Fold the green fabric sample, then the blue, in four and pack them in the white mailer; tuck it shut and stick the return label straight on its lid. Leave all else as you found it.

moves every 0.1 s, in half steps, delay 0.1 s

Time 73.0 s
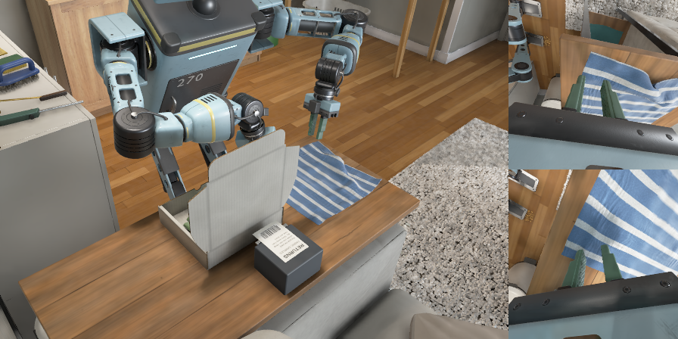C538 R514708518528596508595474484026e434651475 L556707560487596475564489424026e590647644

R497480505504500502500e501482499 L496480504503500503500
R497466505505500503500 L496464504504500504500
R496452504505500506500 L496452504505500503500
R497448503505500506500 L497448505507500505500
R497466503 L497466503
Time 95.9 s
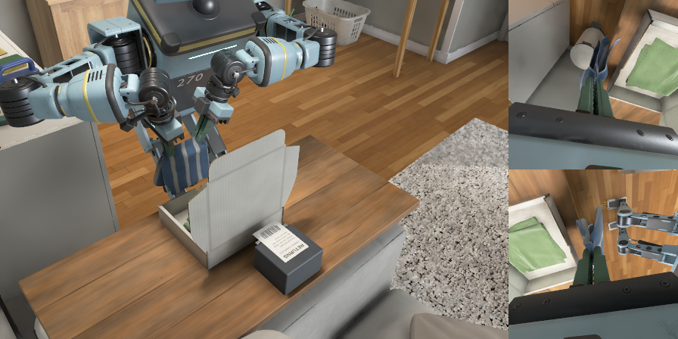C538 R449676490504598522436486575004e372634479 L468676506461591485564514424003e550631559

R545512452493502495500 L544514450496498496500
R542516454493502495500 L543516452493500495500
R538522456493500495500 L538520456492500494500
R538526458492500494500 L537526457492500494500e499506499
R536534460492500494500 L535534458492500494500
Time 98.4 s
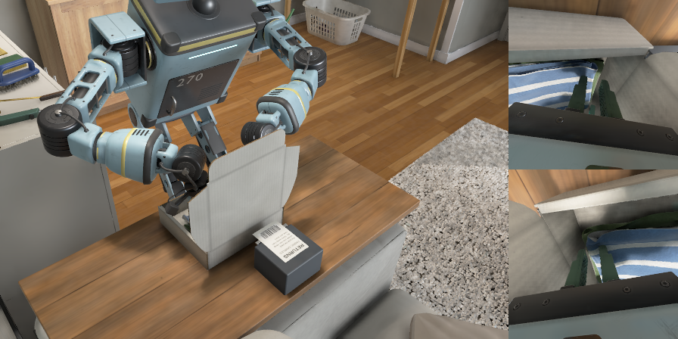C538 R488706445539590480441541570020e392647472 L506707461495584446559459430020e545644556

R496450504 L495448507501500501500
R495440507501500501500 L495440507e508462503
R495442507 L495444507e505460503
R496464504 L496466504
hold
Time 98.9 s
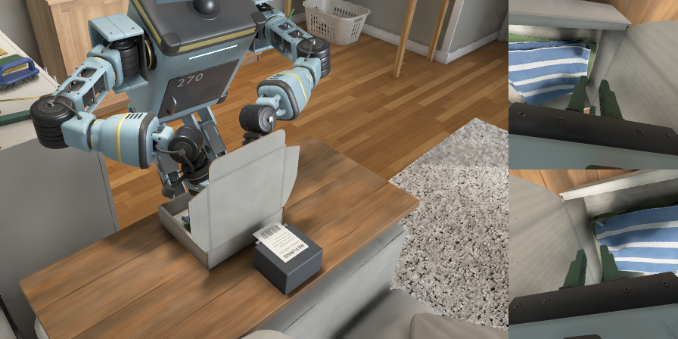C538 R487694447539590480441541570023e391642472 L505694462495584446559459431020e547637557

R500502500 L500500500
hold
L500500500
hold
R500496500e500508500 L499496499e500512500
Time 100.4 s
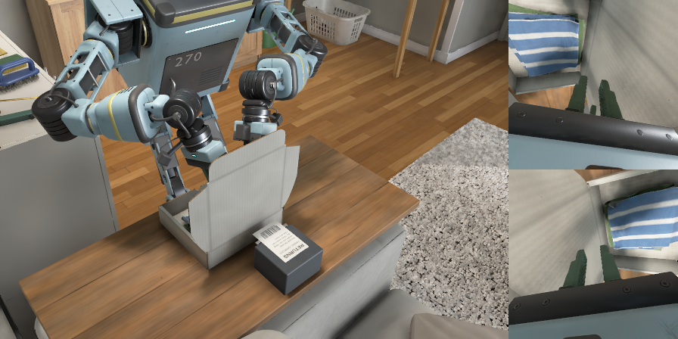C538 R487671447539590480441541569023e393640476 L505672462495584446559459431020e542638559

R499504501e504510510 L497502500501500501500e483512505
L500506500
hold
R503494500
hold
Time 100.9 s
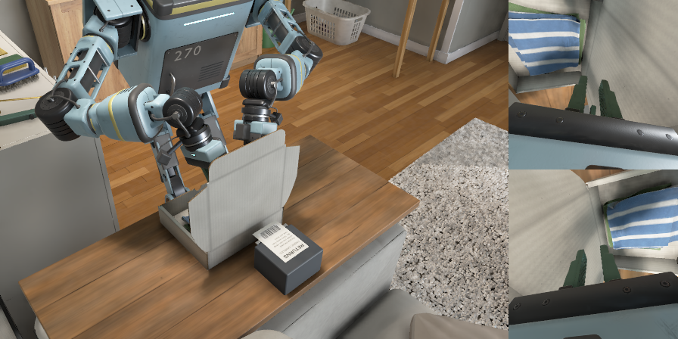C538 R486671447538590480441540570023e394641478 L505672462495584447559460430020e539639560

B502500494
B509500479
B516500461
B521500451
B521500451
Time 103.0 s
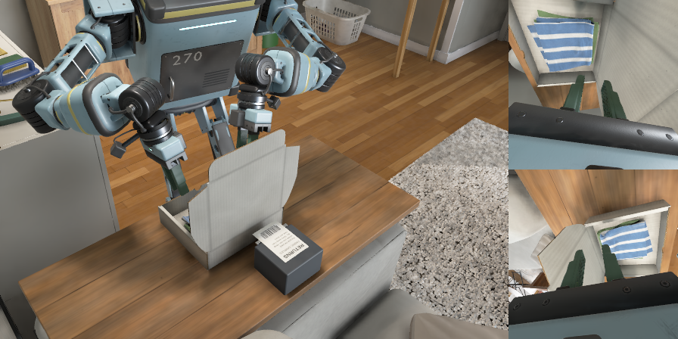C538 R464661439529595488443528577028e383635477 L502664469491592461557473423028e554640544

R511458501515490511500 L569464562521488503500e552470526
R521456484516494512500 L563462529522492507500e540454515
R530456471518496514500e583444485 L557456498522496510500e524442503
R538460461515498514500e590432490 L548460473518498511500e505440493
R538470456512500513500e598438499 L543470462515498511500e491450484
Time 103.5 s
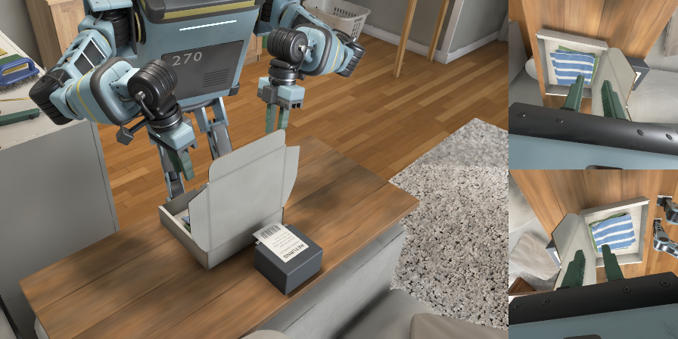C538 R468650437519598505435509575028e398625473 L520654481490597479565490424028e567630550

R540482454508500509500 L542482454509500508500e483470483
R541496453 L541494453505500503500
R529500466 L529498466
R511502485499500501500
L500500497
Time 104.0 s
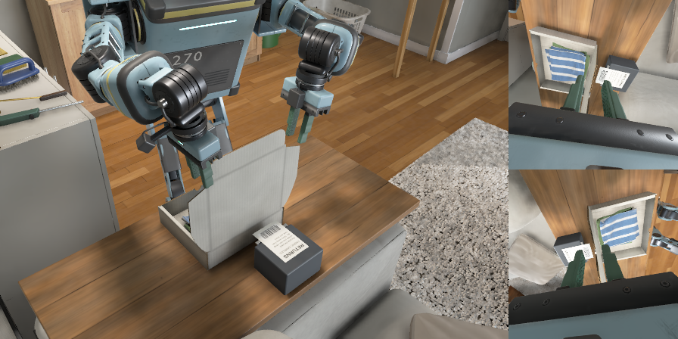C538 R478645425513598512434500575028e423612475 L531650470484598487565501424028e562622545

hold
hold
R511502509 L497510500
R526502523499502499500 L493522498497500500500
R534502532 L492530497
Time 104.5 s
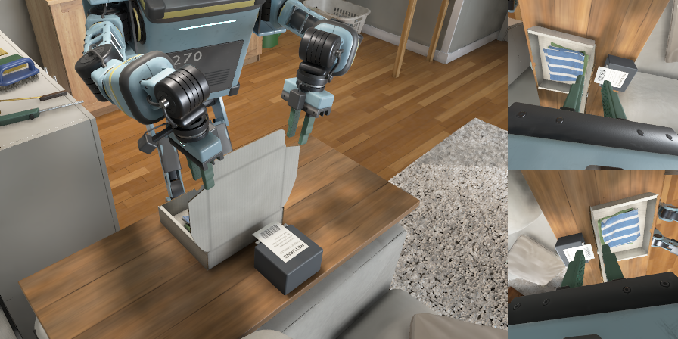C538 R479645426513598511434500575028e423613475 L530650470484598487565500424028e562622545

R535500533 L495530497
R535500533 L496530496
R535500533499500499500 L495530497
R526500523 L496522498
L499508499
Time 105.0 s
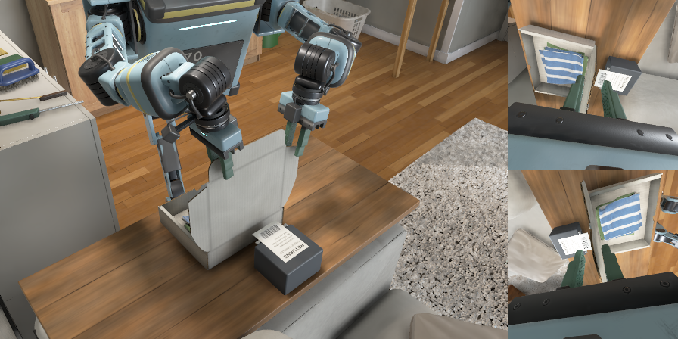C538 R489645434514599510435501576028e425616475 L529659469484598486565499424028e562627546

hold
R500502500500500500494 L499500499499500499494
hold
L500500500500500500500
R499500499500500500494
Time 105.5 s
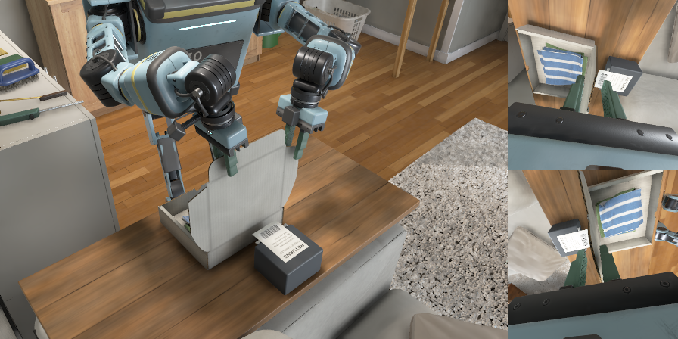C538 R490646436514599510435502576022e425616475 L528660469485598485565498424028e562628546

hold
R500500500500500500494 L500500500500500500494
hold
R500498500500500500497 L500500500500500500494
hold
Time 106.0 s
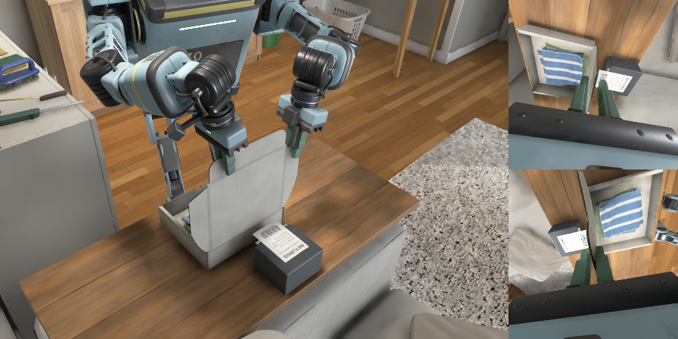C538 R490646436514599510435502576005e425616475 L528660469485598485565499424010e562628546

R500500500500500500497 L500500500500500500497
hold
L500500500500500500497
hold
hold
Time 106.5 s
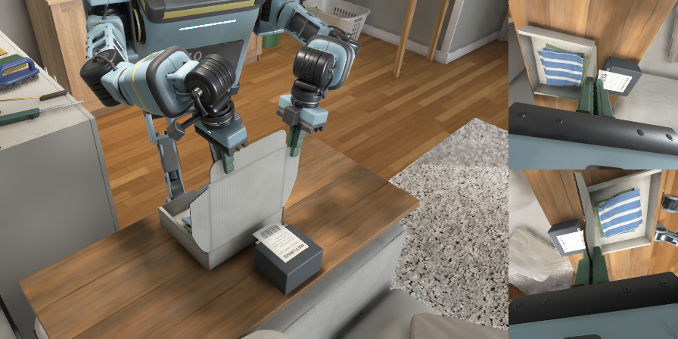C538 R490645436514599510435501576002e425616475 L528660469485598485565499424002e562628546

R500502500500502500504 L500500500
hold
L500500500499500499504
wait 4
R501502499487502488500
R500504500473500476500
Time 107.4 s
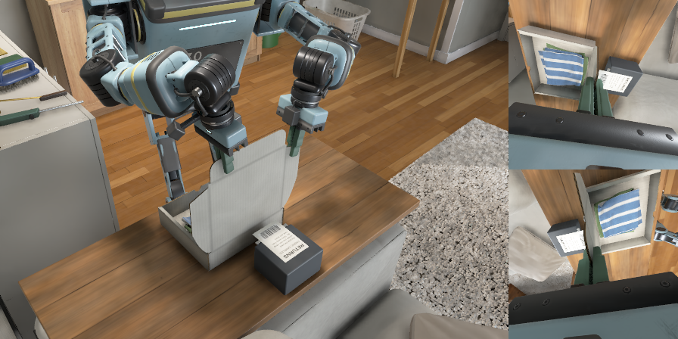C538 R490645436514599510435501576003e425616475 L528660469485598485566499424002e562628546

R497504503468500470500e403538487
R497506503464502465500
R497506503461502462500
R497506503460500461500
R497508503458500462500
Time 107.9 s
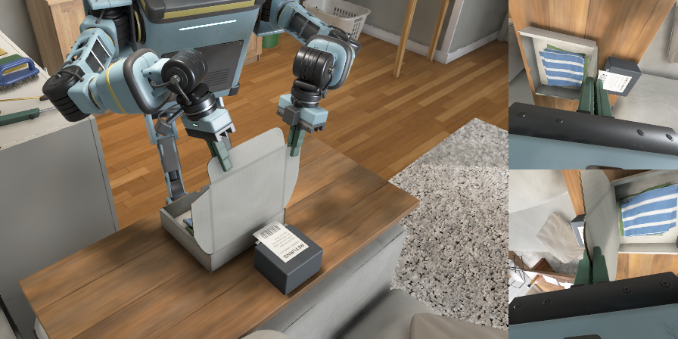C538 R489646437542588477442546568003e397628474 L529660469486598485566498425002e562628546

R497508503458500462500
R497508503460500461500
R497508503461502462500
R499510501460502464500
R500508503460500464500
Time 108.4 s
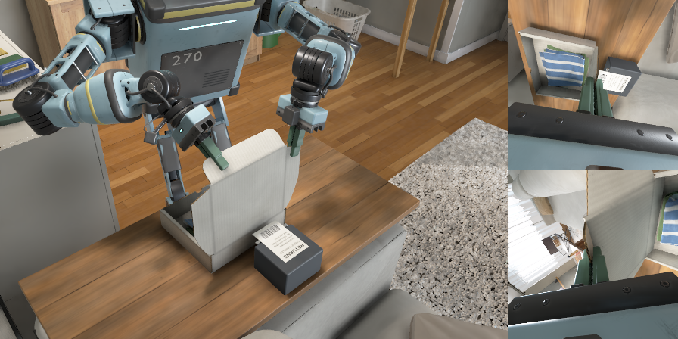C538 R488647438565557450462581544003e380639479 L529660469486598485566498425002e562628546

R498508504468500470500
R498504504483500483500
R501502501501500501500
R504500496522500518500
R506498495534500529500
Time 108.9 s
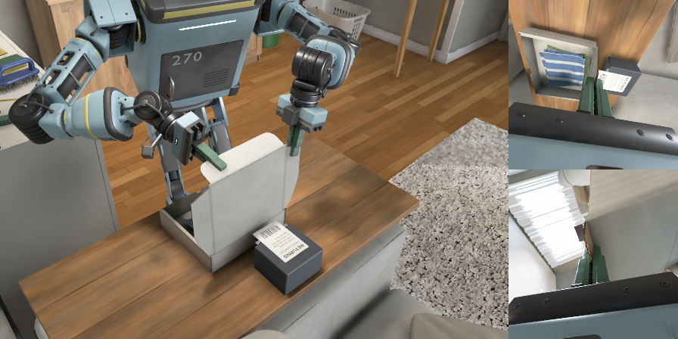C538 R487648438573535441477593527003e375645483 L528660469486598485566498425002e562628546

R506498495539502532500
R504498496539502532526
R502498496536502532500
R502498496530502527500
R501494499520502517500
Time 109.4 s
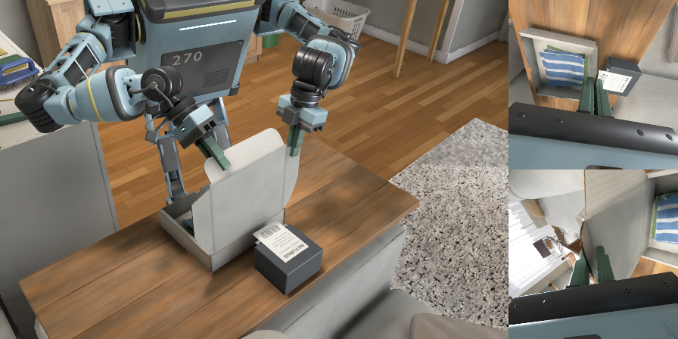C538 R488647438558570459453570554019e386634476 L528660469486598485566498424002e562628546

R500496497513502512500
R495498494511500509500
R485498486509500508500
R472500474509500508500
R463500464509500508500
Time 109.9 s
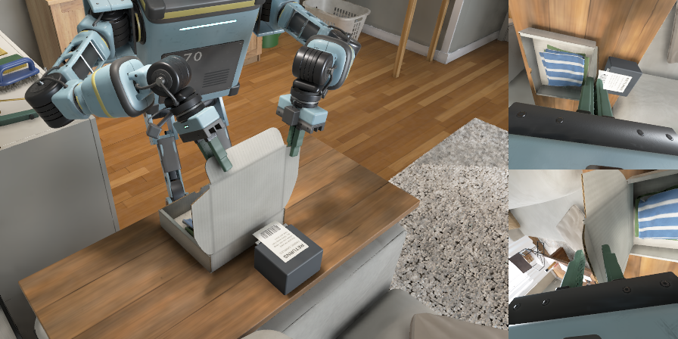C538 R486646435548583471445554564029e392629474 L528660469485598485565498424002e562628546

R459500459509500508500e492482499
R463502464513500512500
R473506470523500520500
R484510476530500524500
R491510484532500527500
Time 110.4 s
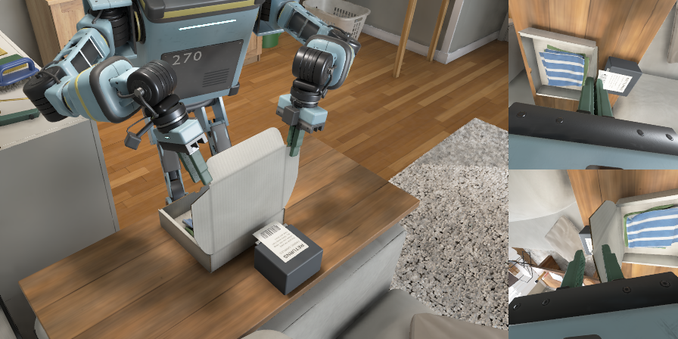C538 R477647426537592486439536571029e399623473 L528660469485598485566498424002e562628546

R494510490535500528500
R498512491531500526500
R498520494524500521500
R500528500512502511500
R503534503503502503500
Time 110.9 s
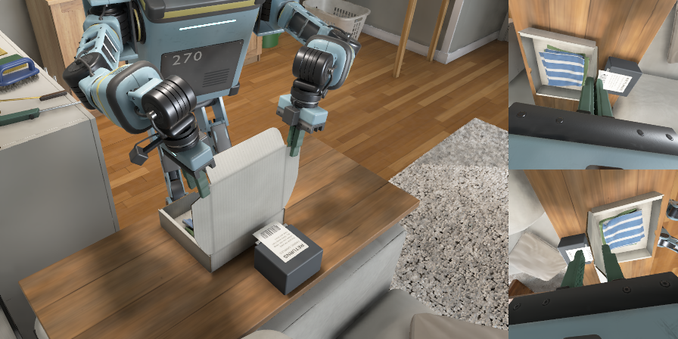C538 R476650424518598512435503576029e418616474 L528660469485598485566498424002e562628546

R504538504500500500500
R507536505500500500494
R504524502
hold
R500500500500500500494
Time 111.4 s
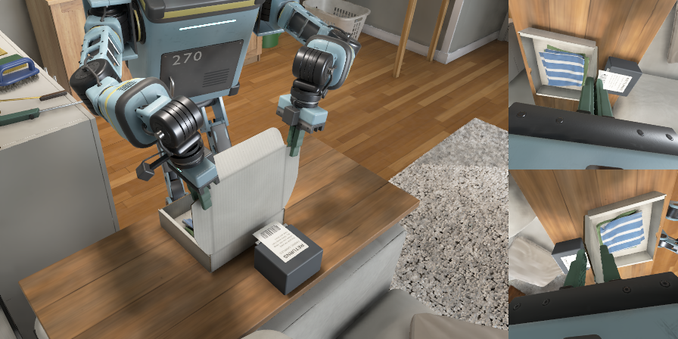C538 R477659424517598513435501576023e419621474 L528660469485598485566498424002e562628546

hold
R500500500500500500494
hold
R500500500500500500497
hold
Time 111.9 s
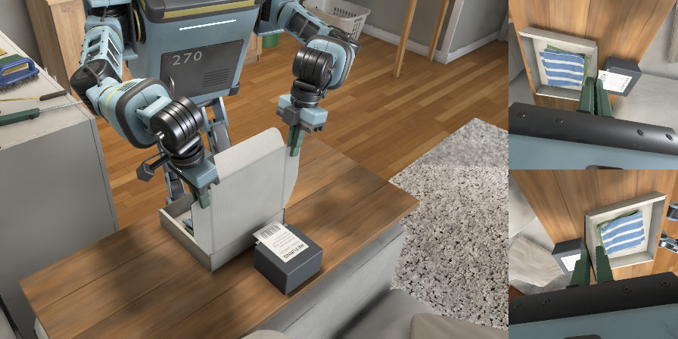C538 R477659424517598513435501576011e419621474 L528660469485598485566498424002e562628546

R500500500500500500497
hold
hold
hold
hold
R498500504500516500504 L499500501499486501500
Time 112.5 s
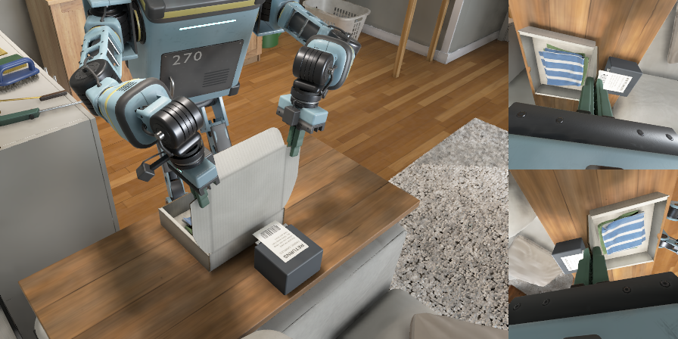C538 R477659424517598513435501576002e419621474 L528660469485598485566499424002e562628546

R495500507500530500500 L496500504499470501500
R495500507500536500500 L493500504499464501500
R495498507501536501500 L493500504499462501500
R497498508501536501500e473502497 L493500504499462501500
R497500508500538500500 L494500502500464500500e501502501
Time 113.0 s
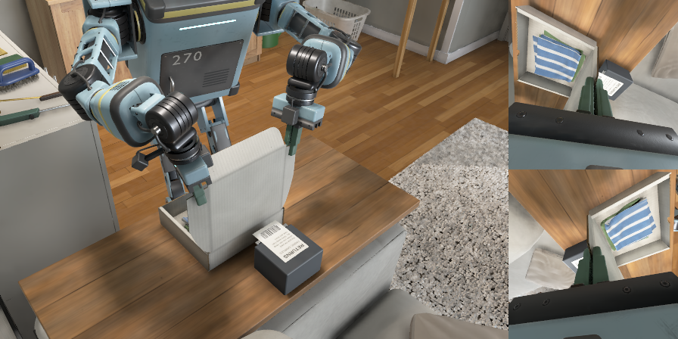C538 R476659426520598508459501591002e413624473 L527660470489598482584499446002e563629546

R498500507500538500500 L494500502500464500500
R501500507500538500500 L493500501500462500500
R499500508500538500500 L493500501500462500500
R499500508500536500500 L491500502500464500500
R501500510500536500500 L490500501500464500500
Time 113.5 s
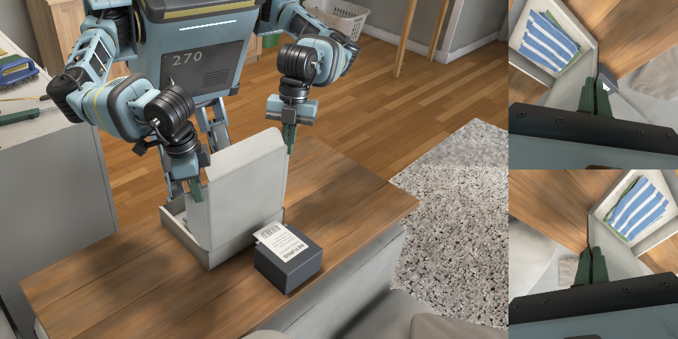C538 R475659428522598500496501600002e405626473 L525660471497598479598499481002e562630546

R501500510500538500500 L490500501499462501500e495494494
R502498509500536500500 L490500501497462500500e492496494
R504500510500536500500 L489500499499464499500
R502500511499536499500 L487500501497464500500
R503502513500536497500 L487500501497464500500
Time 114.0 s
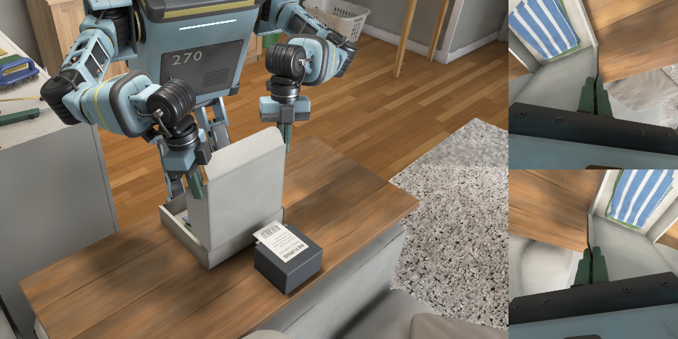C538 R475659430521597493528501596002e402627473 L523660471504597478599499513002e560630545

R503500513499536496500 L484500500496466498500
R502500514496536496500 L484500500495466497500
R502500517496534496500 L483502502493466498500e491492492
R502502517498534494500 L481502503493466498500e496480493
R502502520496534493500e480506502 L480502504492466497500e493486493
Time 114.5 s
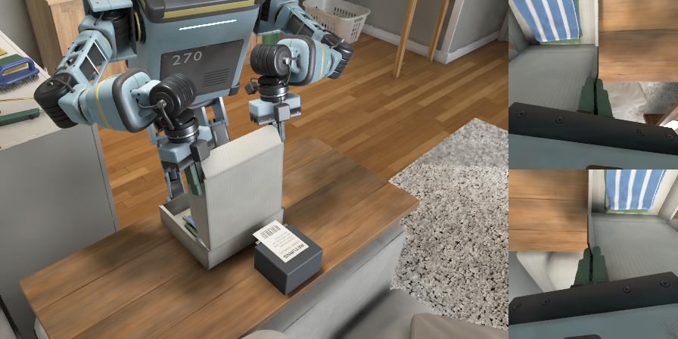C538 R475659433521596483559502581002e398629474 L520660472513596477589499546002e557630543

R500504521494532490500e476506503 L478504506488468495500e491490492
R497504524494528487500 L475504508486470494500e493484495
R496506525492526485500 L475506511485474492500e496478496
R490510528487520485500 L472510517482484489500e497482497
R485516532483512483500 L469514522478492485500e493492495
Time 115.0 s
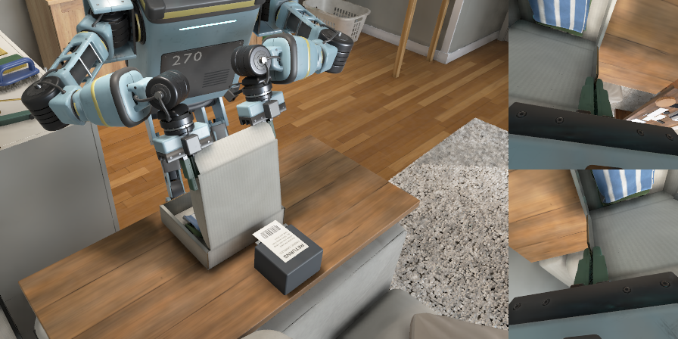C538 R472660438526592470579498562003e390632475 L516661475526592471572502570002e556626542

R481520533480506483500 L467518524477498480500e493490495
R481522533478502482500 L467520526476500479500e491484492
R481524533478500482500 L469522528477502480500e484488491
R481524533478500482500 L470524527476504479500e478490487
R483528532478500482500 L469528525476504479500e470484484
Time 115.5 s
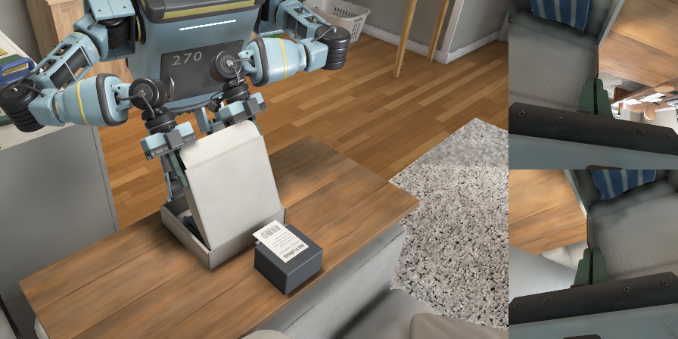C538 R466666446540577451581495559003e371638482 L509667483542578454570505572002e555623541

R483530532478498482500 L470530524476502479500e460480479
R483532529478498482500 L472530522477502480500e450482477
R486534529478500482500 L475534520477502477500e445488477
R487534528478500482500 L476534518477502477500e440494478
R489532526480498483500 L478532517477502480500e443508481
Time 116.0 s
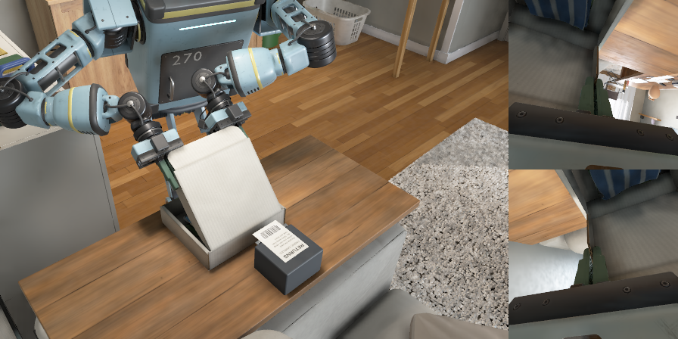C538 R460674453552555435580493559003e356643493 L503675490556557439571507570002e545619536

R493522519489498491500 L482520510487502488500
L491506502495502494500
R508502506501498501500
hold
hold
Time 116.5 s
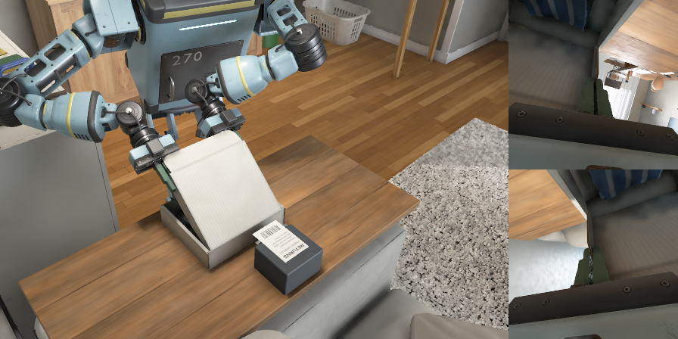C538 R458678455556547431580493560002e351646498 L501679492559548435571508570002e538621534

R505502506501498501520
R507502507
R505502506500498503500
R502500506
R492492515500496503500
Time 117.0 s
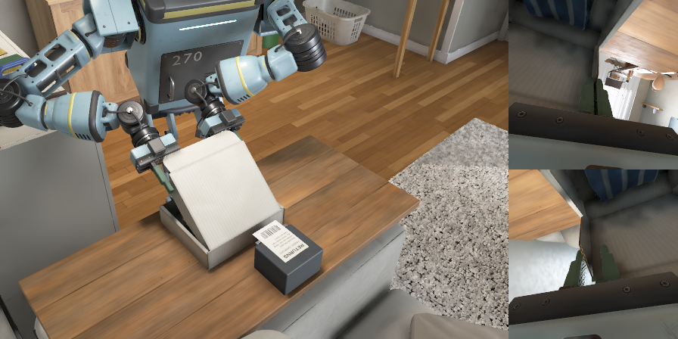C538 R459678456556547432579494561023e352646498 L500679492559548435571507570002e537621534

R482484524500496503500 L499498499
R474478525498494507500
R470476521500490516537
R464474505504482529500
R461472489508474539500
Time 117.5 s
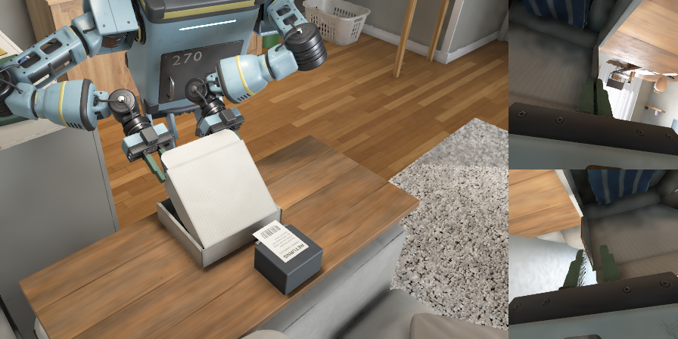C538 R453673462556553436575500566031e346640500 L500679492558548434572508569002e538620534

R460474479510472545500
R463476477511470549500
R467476478513466548540
R474472486513458545540
R485472495513448539528
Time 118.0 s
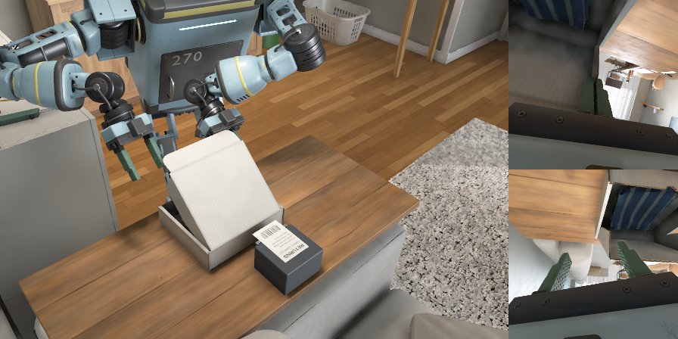C538 R442665456542581460544520588088e345627498 L500679492559547435572507569002e537620534

R498472504514440531500
R511474512513436521500
R520474517512432513500
R526476523514430509500
R528478526515430508500
